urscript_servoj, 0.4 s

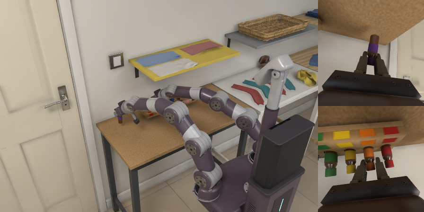R joints -27 42 13 45 -27 34 35, 702 80 78, 76 11 -64, -14 99 0, 28. L joints 16 23 13 73 19 22 -24, 664 330 106, 76 8 -65, -11 99 0, 24. Torso joints 411. Base. Camera -606 872 1027, 71 -45 -54, -55 -84 -2
servoj([-0.4779, 0.7346, 0.2264, 0.7848, -0.4714, 0.5912, 0.6195]) # right
rq_move(178) # right
servoj([0.2751, 0.4008, 0.2245, 1.2810, 0.3398, 0.3926, -0.4213]) # left
rq_move(191) # left
set_torso([0.411])
set_base([0.000, 0.000, 0.0000])

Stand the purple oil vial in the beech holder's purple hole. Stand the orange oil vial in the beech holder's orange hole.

servoj([-0.4855, 0.6581, 0.2631, 0.8461, -0.4953, 0.5756, 0.6501]) # right
servoj([0.2752, 0.3997, 0.2247, 1.2819, 0.3401, 0.3923, -0.4217]) # left
rq_move(201) # left
